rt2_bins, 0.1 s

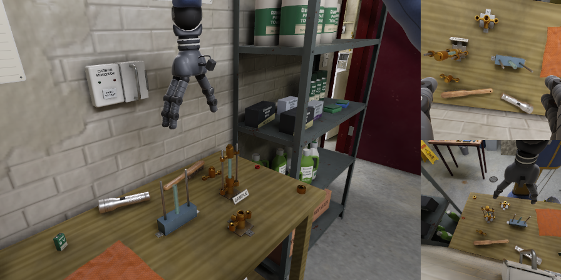R 729 -302 1197, 0 0 -100, 0 100 0, 152, tips 0 -92 177, 15 90 178, -15 90 178. Base. Camera 204 196 1415, 62 -68 -39, -74 -67 -3

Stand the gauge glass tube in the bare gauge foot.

0 128 128 128 128 128 128 0 128 128 128 128 128 128 128 128 128 126 136 138
